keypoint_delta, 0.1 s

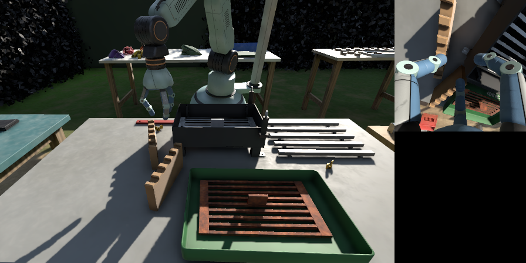R -127 287 634, 1 100 0, 100 -1 -6, 51, tips 0 -33 147, 29 17 147, -29 17 147. Base. Camera 451, -1 50 87, 100 2 0

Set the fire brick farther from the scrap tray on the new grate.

R474522493493499482500501516t500500500i501500500m500500500
